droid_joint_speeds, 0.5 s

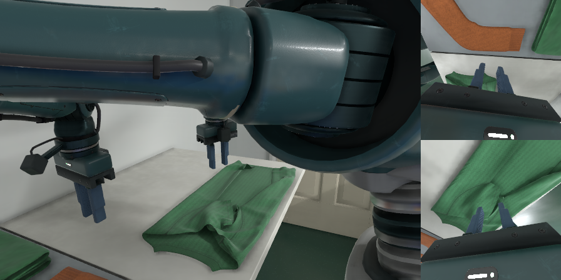R joints 108 32 -123 106 -84 69 -91, 437 -152 959, 2 -9 -100, -33 -94 8, 33. L joints 98 56 -108 108 -87 73 -38, 439 242 969, 1 -9 -100, 100 3 0, 27. Torso joints 447. Base. Camera -26 483 1226, 59 -77 -24, -79 -61 -1

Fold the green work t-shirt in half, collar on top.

[0.02, -0.44, -0.04, 0.23, -0.08, 0.09, 1.23, 0.65, -0.20, -0.12, 0.06, -0.12, 0.04, -0.32, 0.06, 0.70, 0.000, 0.000, 0.000, 0.000]
